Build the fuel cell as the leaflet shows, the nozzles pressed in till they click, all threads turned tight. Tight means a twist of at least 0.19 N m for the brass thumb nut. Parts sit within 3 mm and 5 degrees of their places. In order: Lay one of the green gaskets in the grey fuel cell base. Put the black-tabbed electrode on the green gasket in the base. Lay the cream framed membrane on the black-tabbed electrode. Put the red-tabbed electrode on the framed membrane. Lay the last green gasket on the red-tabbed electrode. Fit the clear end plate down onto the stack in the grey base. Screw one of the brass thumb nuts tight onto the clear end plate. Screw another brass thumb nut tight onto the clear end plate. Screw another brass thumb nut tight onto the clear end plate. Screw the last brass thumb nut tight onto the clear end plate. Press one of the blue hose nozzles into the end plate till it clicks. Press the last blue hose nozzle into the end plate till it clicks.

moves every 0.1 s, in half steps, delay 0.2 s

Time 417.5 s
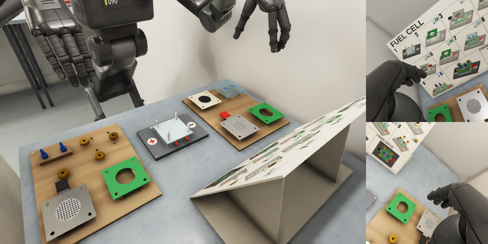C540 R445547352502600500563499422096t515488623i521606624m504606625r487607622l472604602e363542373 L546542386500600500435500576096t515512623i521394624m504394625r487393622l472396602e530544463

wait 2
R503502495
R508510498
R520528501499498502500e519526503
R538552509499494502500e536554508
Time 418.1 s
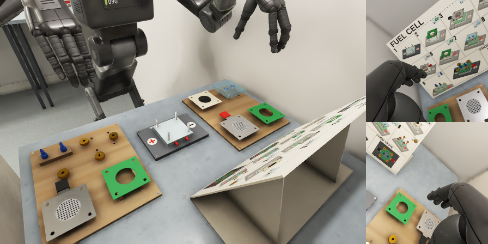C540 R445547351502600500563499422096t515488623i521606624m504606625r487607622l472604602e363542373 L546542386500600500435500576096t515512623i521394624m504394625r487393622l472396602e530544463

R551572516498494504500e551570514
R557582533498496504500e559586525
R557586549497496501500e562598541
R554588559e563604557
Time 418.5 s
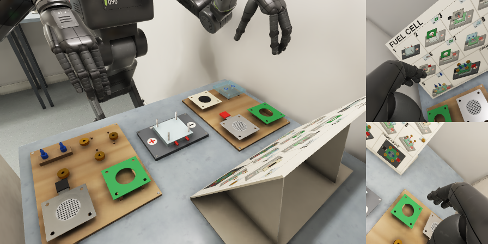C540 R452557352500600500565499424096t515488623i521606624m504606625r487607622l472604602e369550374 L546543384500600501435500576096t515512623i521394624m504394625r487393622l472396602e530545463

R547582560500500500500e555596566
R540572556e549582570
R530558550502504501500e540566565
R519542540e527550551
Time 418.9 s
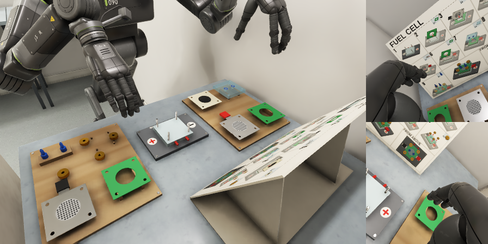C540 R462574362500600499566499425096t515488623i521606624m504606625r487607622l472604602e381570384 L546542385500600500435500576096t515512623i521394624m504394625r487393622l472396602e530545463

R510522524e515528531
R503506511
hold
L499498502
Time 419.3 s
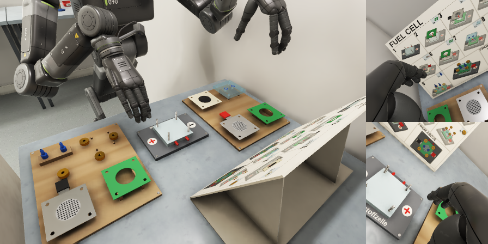C540 R467584370500600500565500424096t515488623i521606624m504606625r487607622l472604602e387580395 L546542385500600500435500576096t515512623i521394624m504394625r487393622l472396602e530545463

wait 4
R500496504
hold
R500496504
hold
hold
hold
B502495494
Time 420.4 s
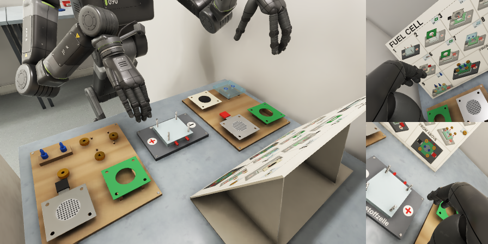C540 R467583370500600500565500424096t515488623i521606624m504606625r487607622l472604602e387580395 L546542385500600500435500576096t515512623i521394624m504394625r487393622l472396602e530545463

B508484480
R496500498501500498500 B514472465
B516467459
B513472466
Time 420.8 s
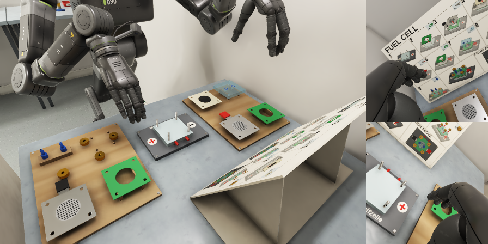C540 R462583366499600499562500421096t515488623i521606624m504606625r487607622l472604602e384580393 L541542378500600499438500578096t515512623i521394624m504394625r487393622l472396602e528545458

B507485482
hold
hold
hold
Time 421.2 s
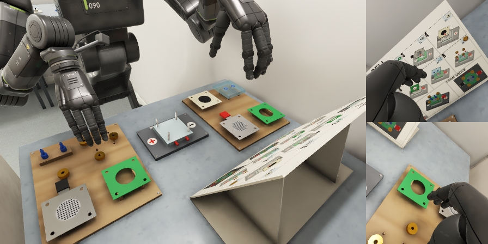C540 R444584350501600501555501416096t515488623i521606624m504606625r487607622l472604602e370581387 L524543355501600501445499583096t515512623i521394624m504394625r487393622l472396602e520545437

hold
hold
hold
hold
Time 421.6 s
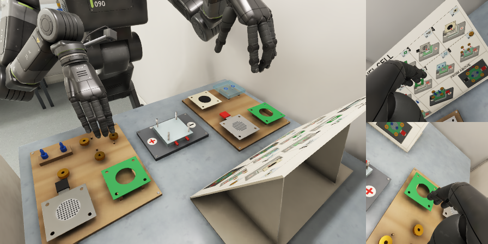C540 R448583354500600500555500417096t515488623i521606624m504606625r487607622l472604602e371581388 L528542359500600500444500583096t515512623i521394624m504394625r487393622l472396602e521545438

hold
hold
hold
E501500
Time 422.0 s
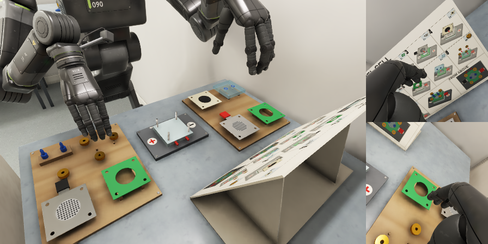C540 R447583353500600500555500417096t515488623i521606624m504606625r487607622l472604602e370581388 L527542358500600500444500583096t515512623i521394624m504394625r487393622l472396602e520545438

E514502
E535504
E551505
E547505
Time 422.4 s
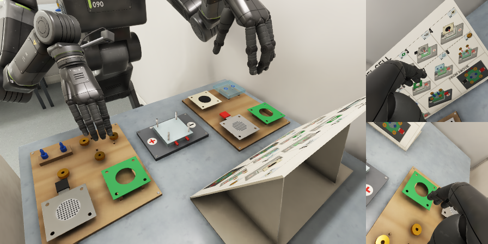C540 R447584353500600500555500417096t515488623i521606624m504606625r487607622l472604602e371581388 L527542358500600500444500583096t515512623i521394624m504394625r487393622l472396602e520545438

hold
hold
hold
hold
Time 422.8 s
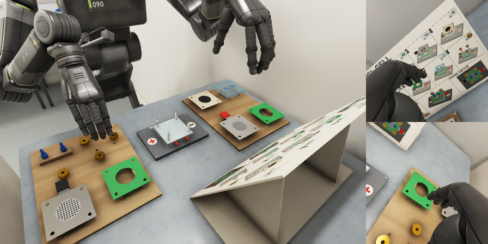C540 R447583353500600500555500417096t515488623i521606624m504606625r487607622l472604602e371581388 L527542358500600500444500583096t515512623i521394624m504394625r487393622l472396602e520545438

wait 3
R514508483 L513522509500496500500e518508520
R530520460498500499500 L529548517500490500500e538514540
R545534436498500496500 L547578527500486500500e544530556
R556540424 L556592531499484502500e533544558
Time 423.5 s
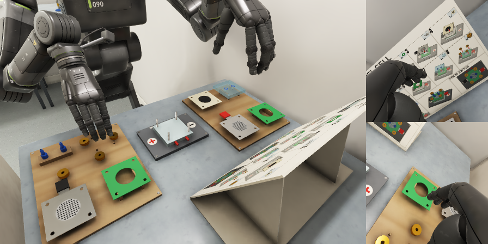C540 R447584352500600500555500417096t515488623i521606624m504606625r487607622l472604602e371580387 L528543358500600500444500583096t515512623i521394624m504394625r487393622l472396602e521545439

R558544418495500497500 L555598532499482502500
R556542420495500497500 L554594531500482500500
R545536434496500495500 L544580527500484500500
R534526450 L536562522498488499500
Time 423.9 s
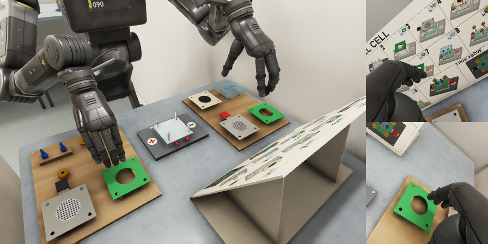C540 R458592338502600499555498417096t515488623i521606624m504606625r487607622l472604602e378579385 L538561364500600500435500576096t515512623i521394624m504394625r487393622l472396602e528553450

R518512473 L520532513498494499500
L507510507
hold
hold
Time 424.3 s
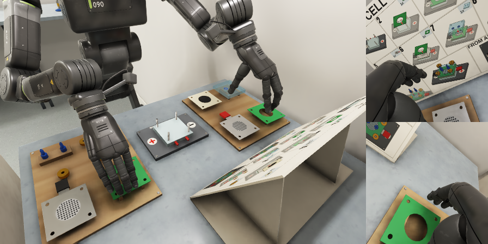C540 R465598327504600498555496417096t515488623i521606624m504606625r487607622l472604602e384578383 L546575368500600500429500570096t515512623i521394624m504394625r487393622l472396602e529560457

hold
hold
hold
R498498499 L497496501
L496494502
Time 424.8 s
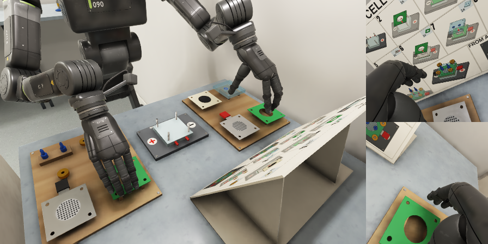C540 R465598327504600498555496417096t515488623i521606624m504606625r487607622l472604602e384578383 L546575368500600500429500570096t515512623i521394624m504394625r487393622l472396602e529560457

hold
hold
hold
R501514503
R501528503
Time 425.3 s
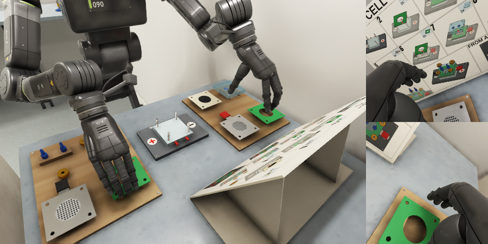C540 R465598326504600498555496417096t515488623i521606624m504606625r487607622l472604602e384578383 L545574368500600500429500570096t515512623i521394624m504394625r487393622l472396602e529560457

R501534503
R500528500
R499516502
R499506502
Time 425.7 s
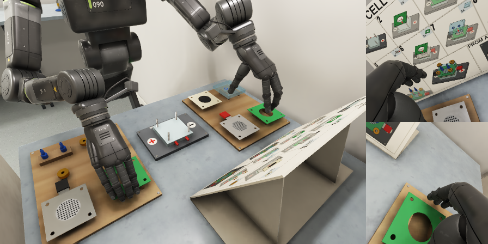C540 R465603326504600498555496417096t515488623i521606624m504606625r487607622l472604602e384579384 L545574368500600500429500570096t515512623i521394624m504394625r487393622l472396602e529560457

hold
hold
Rt500505501i500495501m500495500r500495500l500497502
hold
Rt500504501i500495501m500495500r500495500l500497502
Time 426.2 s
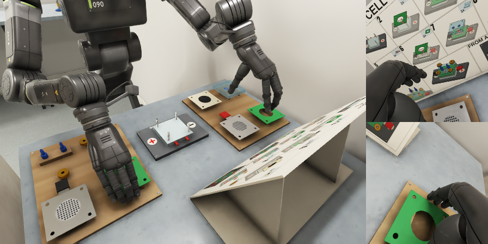C540 R465605326504600498555496417096t515488623i521605624m504606625r487606622l472604602e384579385 L545574368500600500429500570096t515512623i521394624m504394625r487393622l472396602e529560457

Rt500506500i500494500m500495500r500495500l500496502
Rt500506500m500495500r500495500
Rt500501500i500501500m500495500r500495500l500497501
Rt500504501i500498500m500499500r500499500l500497501
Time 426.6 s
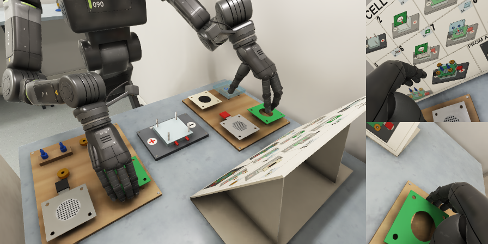C540 R465605326504600498555496417090t515494624i521598625m504599625r488599622l472599605e384579385 L545574368500600500429500570096t515512623i521394624m504394625r487393622l472396602e529560457

Rt499510502i500495501l500496502
Rt499516502i500493501m500499500r500499500
Rt500517502i500492501m500496500
Rr500497501
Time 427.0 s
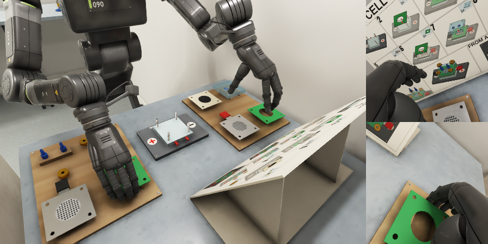C540 R465605326504600498555496417088t515495624i521598625m504598625r487598621l472595607e384579385 L545574368500600500429500570096t515512623i521394624m504394625r487393622l472396602e529560457

Ri500491501
hold
Rr500498500
hold
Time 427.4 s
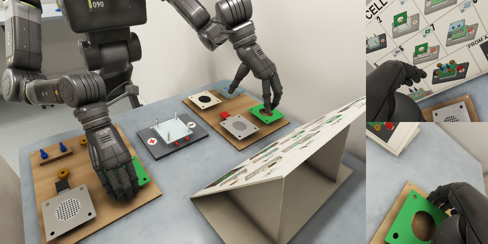C540 R465605326504600498555496417087t515496624i521598625m504598625r487598622l472594608e384579385 L545574368500600500429500570096t515512623i521394624m504394625r487393622l472396602e529560457

hold
R499494502
R499492502
R499486502
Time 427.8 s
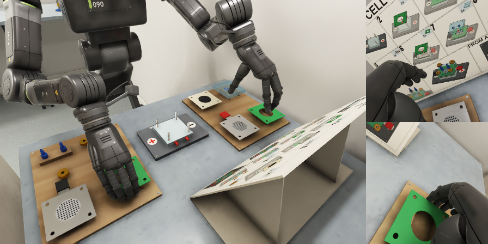C540 R465605326504600498555496417087t515496624i521598625m504598625r487599621l472594608e384579385 L545574368500600500429500570096t515512623i521394624m504394625r487393622l472396602e529560457

R499482502
R498464503
R501448506
R511434519
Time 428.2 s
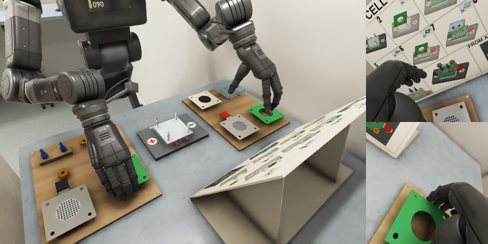C540 R465603326504600498555496417087t515496624i521598625m504598625r487599621l472594608e384579384 L545574368500600500429500570096t515512623i521394624m504394625r487393622l472396602e529560457

R523432537
R539454565
R551480585 L501498503
R556500596
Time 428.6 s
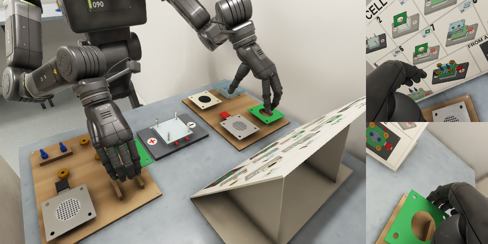C540 R468590331504600497555495417087t515496624i521598625m504598625r487599621l472594608e387577382 L545574368500600500429500570096t515512623i521394624m504394625r487393622l472396602e529560457

R558502597e543512526
R559500595e534496506
R559498595e529480486
R556500593e532474478
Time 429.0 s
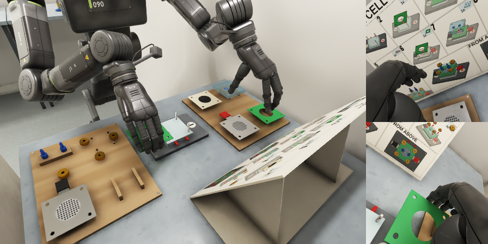C540 R480590350504600497555496417087t515496624i521598625m504598625r487599621l472594608e395579387 L545574368500600500429500570096t515512623i521394624m504394625r487393622l472396602e529560457

R550506587e539484495
R535518562
R520526538
R506522516t500514502i499491502r501497501
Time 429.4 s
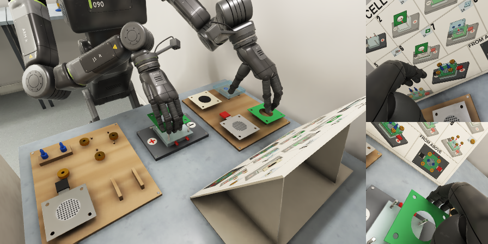C540 R491591367504600497555495417087t515496624i521598625m504598625r487599621l472594608e402576385 L546574368500600500429500570096t515512623i521394624m504394625r487393622l472396602e529560457

hold
hold
Rr500498500
hold
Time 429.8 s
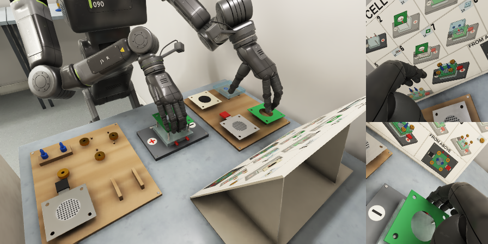C540 R493595370504600497555496417088t515496624i521598625m504598625r488598622l472594608e404577388 L545574368500600500429500570096t515512623i521394624m504394625r487393622l472396602e529560457

hold
R498508496501498498500
R499518494
R498526496
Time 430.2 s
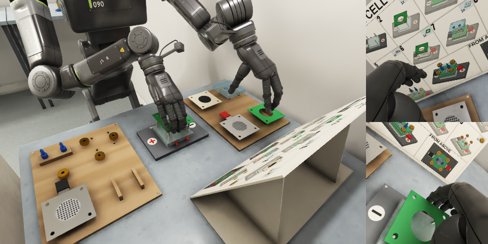C540 R493595370504600497555496417088t515496624i521598625m504598625r488598622l472594608e404577388 L546574368500600500429500570096t515512623i521394624m504394625r487393622l472396602e529560457

R497530501
R497538501
R497536501498500499500
R497522501
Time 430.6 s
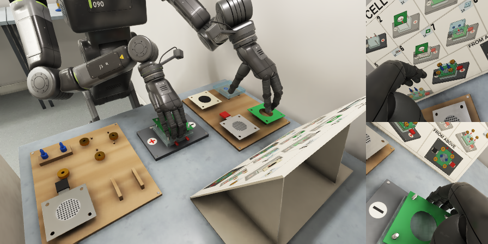C540 R493601370504600498556496417087t515496625i521598625m504597625r488598622l472594608e402579388 L545574368500600500429500570096t515512623i521394624m504394625r487393622l472396602e529560457

hold
hold
hold
Rt500508501i500496500m500499500r500499500
Rt500501500i500501500m500500501r500501500
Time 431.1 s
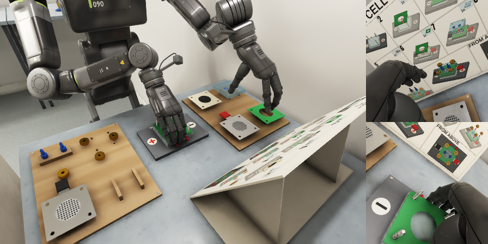C540 R493604370505600497556495417088t515495624i521597626m504597625r488598622l472594608e400580390 L545574368500600500429500570096t515512623i521394624m504394625r487393622l472396602e529560457

Rt500499500m500501500l500501500
Rt500499500i500502500m500502500r500502500l500502499
Rt500499500i500502500m500502499r500502500l500503499
Rt500498500i500503500m499503500r500503500l500504498
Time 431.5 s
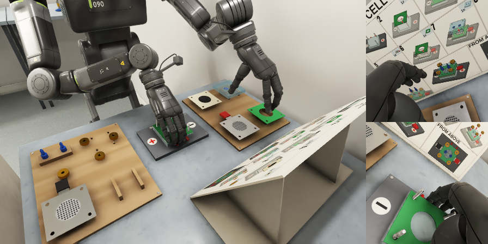C540 R493605370505600497556495417091t515493624i521599625m505598625r488599622l472594608e400580390 L546574368500600500429500570096t515512623i521394624m504394625r487393622l472396602e529560457

Rt500495499i500505499m499509500r500507500l500508496
Rt500496499m499510500l500509495
Ri500503499m499508500
Rm500502500
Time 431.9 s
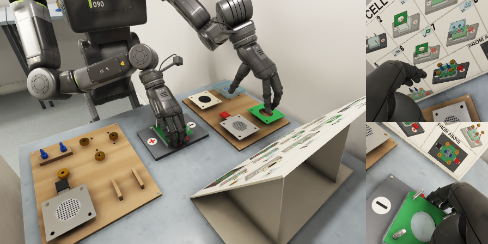C540 R493605370505600497556495417096t515489623i521604625m504605625r488605622l472600605e400580390 L546574368500600500429500570096t515512623i521394624m504394625r487393622l472396602e529560457

Rm500498500l500501500
Rm500497500l500499501
R499488502l500500501
R499472502
R499454502
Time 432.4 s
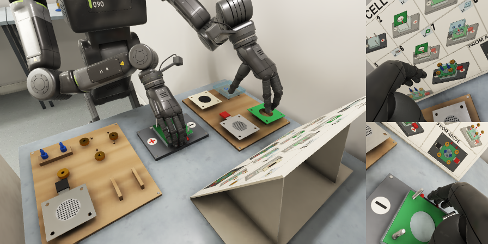C540 R493605369505600497556495417096t515487623i521606624m504608625r488607622l472605602e400580390 L546574368500600500429500570096t515512623i521394624m504394625r487393622l472396602e529560457

R499440502
R499438502e518480481
R497446501
R497466501
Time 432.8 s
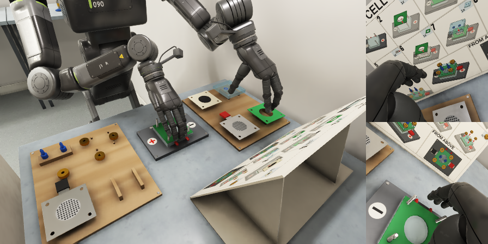C540 R493597370505600497556495417096t515487623i521606624m504607625r488607622l472603603e402579388 L546574368500600500429500570096t515512623i521394624m504394625r487393622l472396602e529560457

hold
R499494502
hold
hold
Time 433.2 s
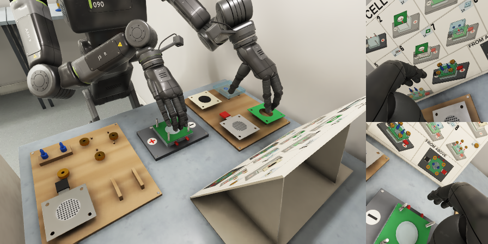C540 R493590369505600497556495417096t515487623i521606624m504607625r488607622l472603603e404576386 L546574368500600500429500570096t515512623i521394624m504394625r487393622l472396602e529560457

hold
Ri501500500m501500500r500492501l500499500
Ri502500500r500462496l502480506
Ri503500500m502500500r502437470l505450497
Rr502448450l507440470
Rr502476452l504462452
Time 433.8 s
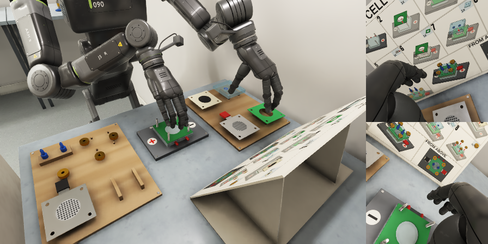C540 R493590370505600497556495417096t515487623i522606624m505607625r487579621l474589609e404576386 L546574368500600500429500570096t515512623i521394624m504394625r487393622l472396602e529560457

Rl502488465
Rr500500492l500501484
Rr501500498
R490498493500494500500t500506501i500490501m500494500l501501497
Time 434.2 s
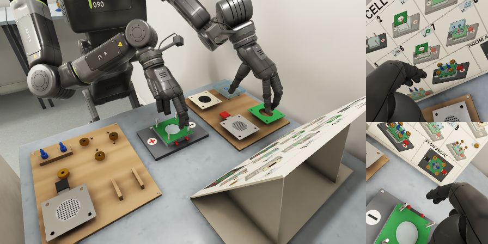C540 R493590370505600497556495417096t515487623i524606624m506607625r490540567l478538563e404576386 L546574368500600500429500570096t515512623i521394624m504394625r487393622l472396602e529560457

R476498482500482500500t500511501i500485501m500488500r500500499
R464498471500476500500t500513501i500486500m500487500l500500499
R462498467500474500500t500511501i500488500m500487500
R464500471500476500500i500487500m500487500
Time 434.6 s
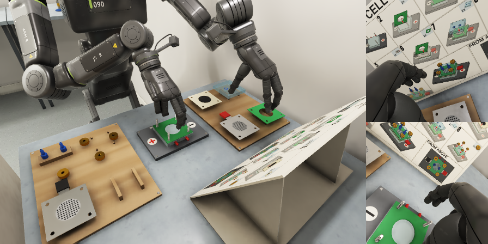C540 R489590366505600498564495423082t515496624i524591625m506596625r490540566l479539560e399576383 L546574368500600500429500570096t515512623i521394624m504394625r487393622l472396602e529560457

R467500473500476500500i500487500m500488500
R471500475500478500500t500502498i500495500m500488500
R472498477500480500500t500508499i500496500m500495500
R469500474499478502500t500510499m500495500
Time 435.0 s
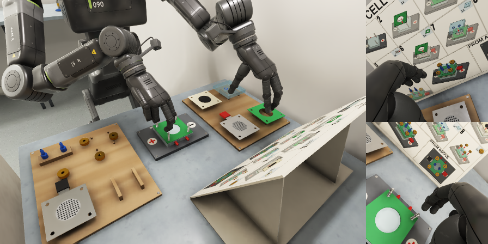C540 R484590361505600498574495433061t515504625i524578625m506582625r490540566l478539560e391574380 L545574368500600500429500570096t515512623i521394624m504394625r487393622l472396602e529560457

R464500471499474502500t500512500
R464500468500474500500t500502500i500498500l500500499
R462498470500474500500t501506500i500495500m500495500r500501498l501500498
R471498475500480500500t500503500i500499500m501500500r500501500l501500500
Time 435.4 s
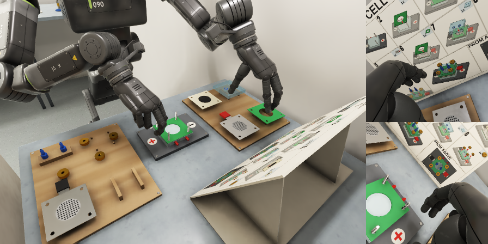C540 R477591356504600499584496446045t515515624i524575625m506576625r490540566l478539560e383572377 L545574368500600500429500570096t515512623i521394624m504394625r487393622l472396602e529560457

R485498487t500504500i500499500m500499500
Rt500501500i500502500m500502500r500500501l500500501
Ri500502500
hold
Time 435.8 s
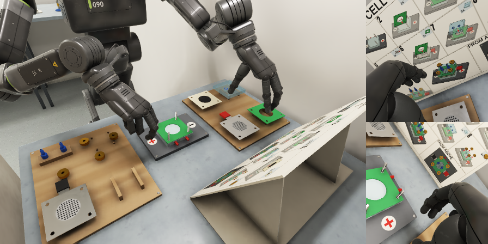C540 R473591351504600499590496456040t515519624i524573625m506574625r490541566l479539560e376569375 L545574368500600500429500570096t515512623i521394624m504394625r487393622l472396602e529560457

hold
hold
R498498503
R498500503500498500500
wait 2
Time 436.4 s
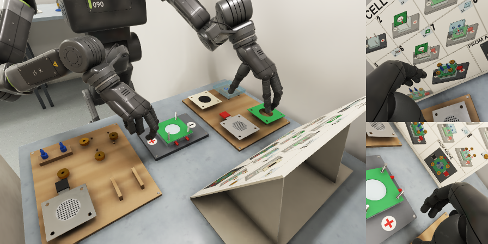C540 R473591351504600499590496456041t515519624i524575625m506575625r490541566l479539560e376569375 L545574368500600500429500570096t515512623i521394624m504394625r487393622l472396602e529560457

hold
R492498494499494502500
R483498486499488502500
R476498482500484500500
R478498483500486500500
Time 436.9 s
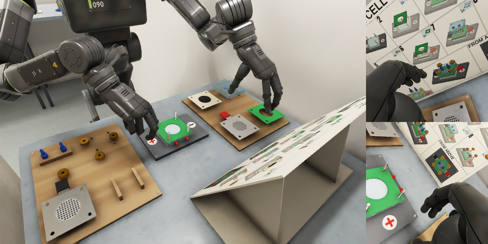C540 R472591351504600499591496458041t515519624i524575625m506575625r490541566l479539560e375569374 L545574368500600500429500570096t515512623i521394624m504394625r487393622l472396602e529560457

R487498491500490500500
hold
hold
R501498503
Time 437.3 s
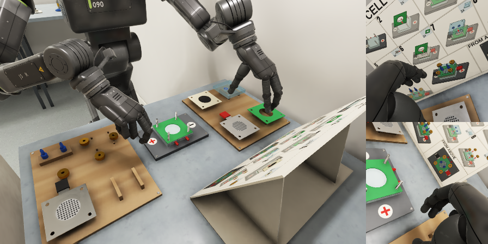C540 R468591348503600500594497467041t515519624i524575625m506575625r490541566l479539560e371567373 L545574368500600500429500570096t515512623i521394624m504394625r487393622l472396602e529560457

hold
Re506508506
Re519530525
Re535550541
R499498502e546556550
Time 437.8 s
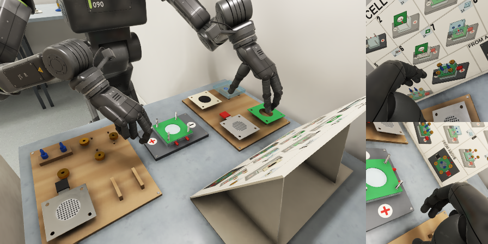C540 R468591348503600500594497467041t515519624i524575625m506575625r490541566l479539560e372567373 L545574368500600500429500570096t515512623i521394624m504394625r487393622l472396602e529560457

Re551554554
Re557546555
Re559542556
R499498502e563536557
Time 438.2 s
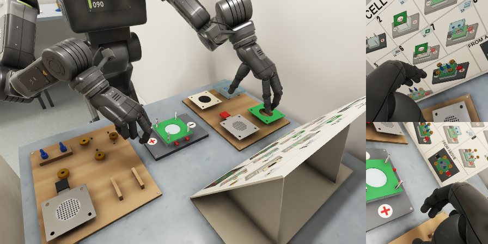C540 R468591348504600500594496467041t515519624i524575625m506575625r490541566l479539560e380577383 L545574368500600500429500570096t515512623i521394624m504394625r487393622l472396602e529560457

Re567528557
R499498502e565520554
R499498502e541510532
Re517504511
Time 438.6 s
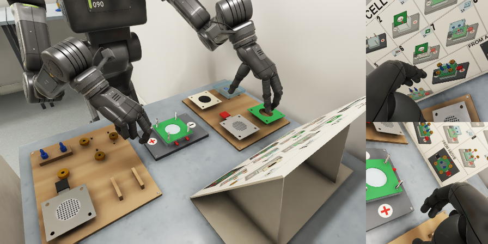C540 R468591348504600500594496467041t515519624i524575625m506575625r490541566l479539560e392585394 L545574368500600500429500570096t515512623i521394624m504394625r487393622l472396602e529560457

hold
hold
hold
R485498487500488500500e475492476
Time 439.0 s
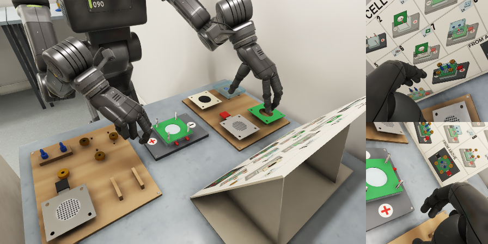C540 R468591348503600500594497467041t515519624i524575625m506575625r490541566l479539560e397586398 L545574368500600500429500570096t515512623i521394624m504394625r487393622l472396602e529560457

R467500473500476500500e454482454
R455500463499470502500e451478450
R459500465500472500500e466478460
R466500472500476500500
